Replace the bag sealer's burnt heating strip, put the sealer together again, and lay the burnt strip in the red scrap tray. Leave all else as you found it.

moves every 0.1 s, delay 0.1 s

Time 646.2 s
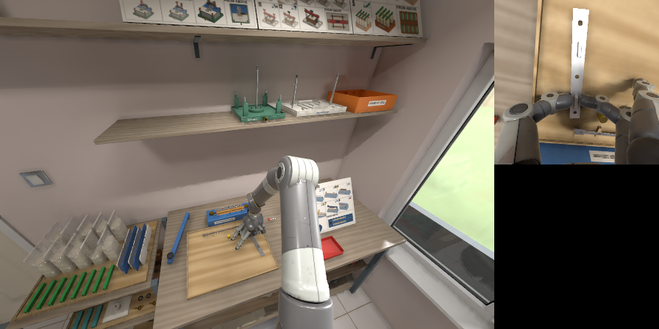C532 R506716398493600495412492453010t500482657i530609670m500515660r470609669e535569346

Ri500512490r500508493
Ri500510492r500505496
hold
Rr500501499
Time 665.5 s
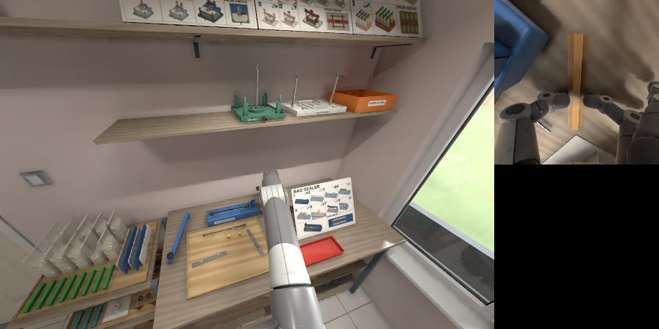C532 R537718455501600504559496581020t500477657i530624657m500521660r470624658e525608363

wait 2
R500491500
R500482500
R500480500
R500485500
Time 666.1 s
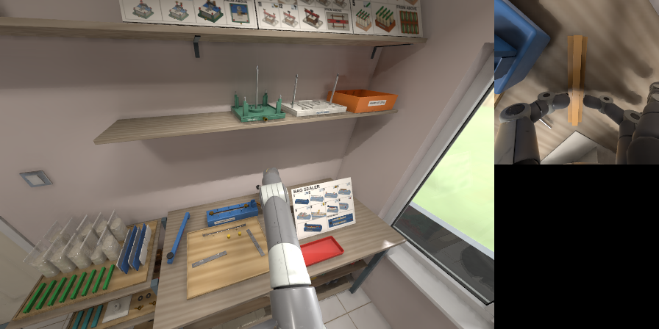C532 R537714455501600504559496581020t500477657i530624657m500521660r470624657e524605362

R500492500
hold
R500500500
hold
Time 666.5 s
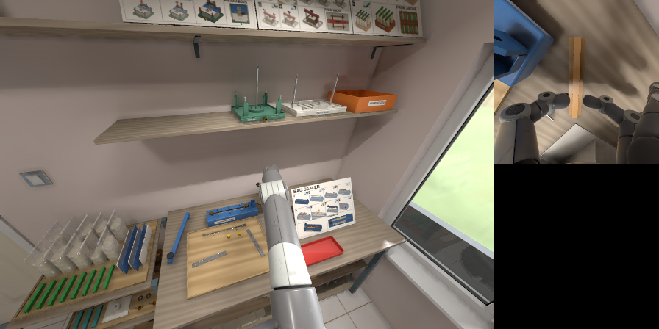C532 R537710455501600504559496581020t500477657i530624657m500521660r470624657e524603362

R500500500t500499501m500501501
Rt500492509m500508508
Rt500473519m500529519
Rt500448520m500547519
